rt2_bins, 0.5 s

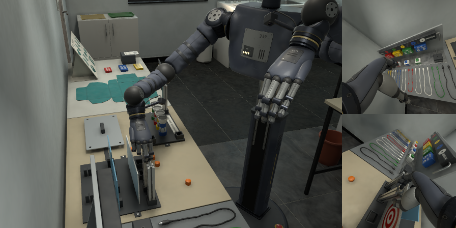R 620 -107 970, 0 0 -100, 47 88 0, 36, tips 15 21 124, 24 72 125, 6 72 125, -10 40 66, -22 39 59. L 599 330 1325, 0 0 -100, -100 0 0, 96, tips 15 12 123, 21 -106 124, 4 -106 125, -13 -107 122, -28 -104 102. Base. Camera 1202 595 1638, -63 -62 -48, -70 71 1

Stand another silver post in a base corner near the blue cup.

0 128 128 123 128 128 128 187 128 135 128 128 122 128 128 122 128 128 128 128 128 128 128 128 128 128 128 128 128 0 128 128 128 128 128 128 128 128 128 128 128 128 128 128 128 128 128 128
